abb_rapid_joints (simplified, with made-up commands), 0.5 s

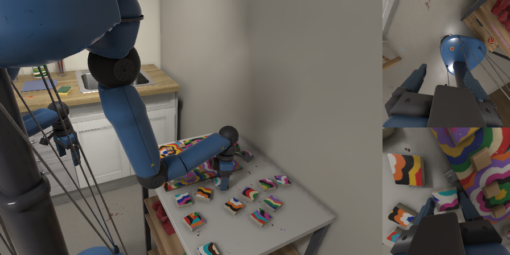R joints 21 7 96 0 -104 -149, 452 -355 868, 0 0 -100, 78 63 0, 64. L joints 7 -49 143 0 -94 -7, 147 224 906, 0 0 -100, 0 -100 0, 94. Torso joints 746. Base. Camera -293 -671 1571, 73 47 -49, 56 -83 5
T_ROB_R: MoveAbsJ [20.6,7.0,96.4,0.1,-103.6,-149.3], v10, fine, tool0;
T_ROB_R: g_MoveTo 63.6;
T_ROB_L: MoveAbsJ [7.0,-49.5,143.1,0.0,-93.6,-7.0], v10, fine, tool0;
T_ROB_L: g_MoveTo 94.0;
Set_torso [745.7];
Set_base [0.0,0.0,0.0];

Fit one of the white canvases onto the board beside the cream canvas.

T_ROB_R: MoveAbsJ [20.6,6.6,96.7,0.1,-103.0,-149.3], v10, fine, tool0;
T_ROB_R: g_MoveTo 42.9;
Set_base [-0.1,0.1,0.0];
